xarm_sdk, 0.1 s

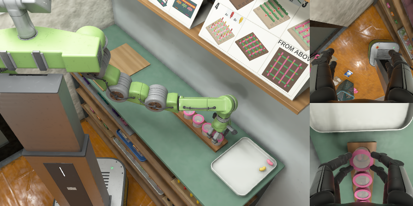R 12 -753 68, 0 0 -100, -65 76 -1, 43, tips 18 -29 146, 18 30 146, -18 29 146, -18 -29 146. L 316 369 67, 0 0 -100, 0 -100 0, 126, tips 18 74 147, 18 -74 147, -18 -74 147, -18 74 147. Base. Camera -806 -475 1333, 63 3 -78, 2 -100 -1
right.set_servo_cartesian([11.8, -753.1, 67.8, -179.7, 0.0, -139.8])
right.set_gripper_position(291)
right.move_thumb(18.1, -29.1, 146.1)
right.move_index(18.4, 30.0, 146.1)
right.move_middle(-18.4, 29.5, 146.0)
right.move_ring(-18.4, -28.6, 145.9)
left.set_servo_cartesian([315.7, 369.1, 66.7, -179.9, 0.0, 0.0])
left.set_gripper_position(850)
left.move_thumb(18.4, 74.0, 146.6)
left.move_index(18.4, -74.1, 146.5)
left.move_middle(-18.4, -74.1, 146.5)
left.move_ring(-18.4, 74.1, 146.5)
base.move(0.0, 0.0, 0.0)

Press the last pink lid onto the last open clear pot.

right.set_servo_cartesian([11.2, -751.4, 56.6, -180.1, 0.1, -139.8])
right.set_gripper_position(190)
right.move_thumb(17.0, -9.9, 140.1)
right.move_index(22.4, 1.2, 136.2)
right.move_middle(-14.4, 1.3, 136.1)
right.move_ring(-14.4, -2.6, 137.0)
left.set_servo_cartesian([315.5, 369.0, 66.7, -179.9, 0.0, 0.0])
